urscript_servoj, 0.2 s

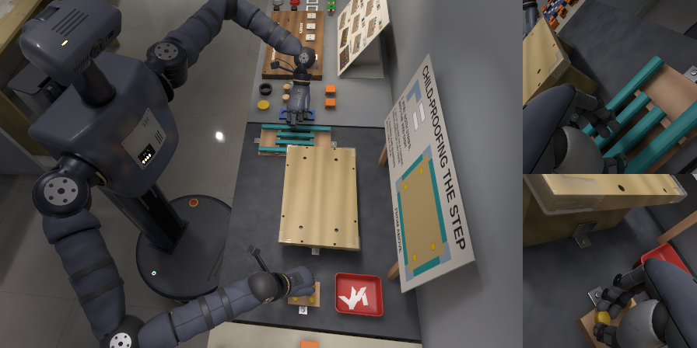R joints 60 40 -79 88 66 -44 3, 581 -122 29, 0 0 -100, 70 72 0, 10, tips 16 32 124, 24 58 125, 7 57 125, -10 43 56, -22 42 51. L joints 75 89 -99 98 129 -60 -96, 382 418 84, 5 -2 -100, -9 100 -2, 25, tips 15 -27 124, 23 -66 125, 6 -67 125, -10 -41 66, -22 -39 59. Torso joints 662. Base. Camera 646 -363 1035, -26 47 -85, 92 38 -7
servoj([1.0431, 0.6932, -1.3759, 1.5339, 1.1457, -0.7638, 0.0488]) # right
rq_move(229) # right
set_thumb([0.016, 0.032, 0.124]) # right
set_index([0.024, 0.058, 0.125]) # right
set_middle([0.007, 0.057, 0.125]) # right
set_ring([-0.010, 0.043, 0.056]) # right
set_little([-0.022, 0.042, 0.051]) # right
servoj([1.3146, 1.5495, -1.7314, 1.7044, 2.2519, -1.0535, -1.6716]) # left
rq_move(189) # left
set_thumb([0.015, -0.027, 0.124]) # left
set_index([0.023, -0.066, 0.125]) # left
set_middle([0.006, -0.067, 0.125]) # left
set_ring([-0.010, -0.041, 0.066]) # left
set_little([-0.022, -0.039, 0.059]) # left
set_torso([0.662])
set_base([0.000, 0.000, 0.0000])

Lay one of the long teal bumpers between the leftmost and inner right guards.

servoj([1.0359, 0.6896, -1.3786, 1.5221, 1.1463, -0.7533, 0.0403]) # right
rq_move(254) # right
set_thumb([0.014, 0.039, 0.122]) # right
set_index([0.023, 0.056, 0.124]) # right
set_middle([0.006, 0.053, 0.123]) # right
set_ring([-0.011, 0.043, 0.056]) # right
set_little([-0.021, 0.041, 0.052]) # right
servoj([1.2677, 1.5414, -1.7571, 1.6554, 2.2686, -0.9544, -1.5937]) # left
rq_move(190) # left
set_thumb([0.015, -0.027, 0.125]) # left
set_little([-0.021, -0.038, 0.060]) # left
set_base([0.000, 0.000, -0.0003])
